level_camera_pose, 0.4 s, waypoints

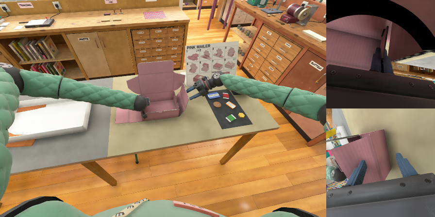R 168 660 656, -80 60 -6, 59 80 11, 70. L -151 697 632, -11 71 69, -99 0 -16, 2. Base. Head 2 50. Camera 753, 0 77 63, 100 0 0
R542665414420560494559580511070 L462674408489571569401500484002 B500500500 E500500

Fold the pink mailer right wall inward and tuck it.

R522666414424564512565575512070 L462675408488569572401500484000
